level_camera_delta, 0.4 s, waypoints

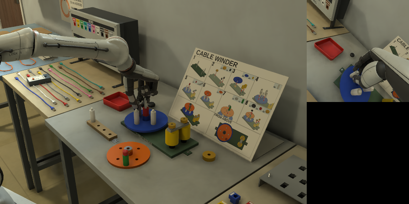R -71 613 1214, 0 100 0, 59 0 81, 10, tips 21 50 176, 34 82 178, 9 81 177, -14 57 89, -30 56 81. Base. Camera 700, -1 45 89, 100 2 0

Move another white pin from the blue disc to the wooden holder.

R478464489500500500490t501506499i499494498m500498499r499501493l500502494 B500500500
